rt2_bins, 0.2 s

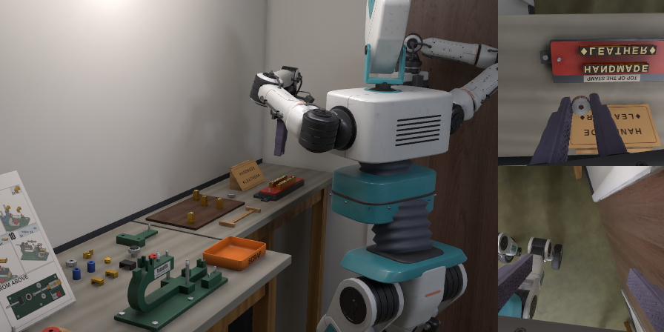R 280 -340 241, 0 0 -100, 0 -100 0, 128. L 558 -31 121, 7 6 -100, -57 82 1, 25. Base. Camera -1238 1365 632, 79 -56 -24, -57 -82 2

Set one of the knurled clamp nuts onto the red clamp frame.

0 128 128 128 128 128 128 0 116 101 126 128 128 128 254 128 128 128
